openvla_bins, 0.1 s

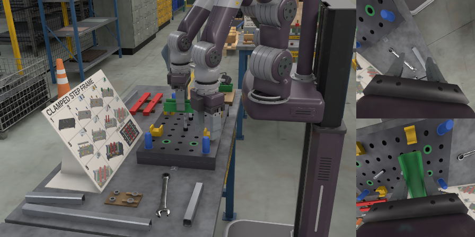R 15 -49 1324, 4 91 41, -22 41 -88, 42. L 83 36 1077, 4 91 41, 59 31 -75, 55. Base. Camera 643, -3 -91 -40

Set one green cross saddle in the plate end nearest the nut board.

125 141 120 128 128 128 86 128 128 128 128 128 128 150 128 128 128
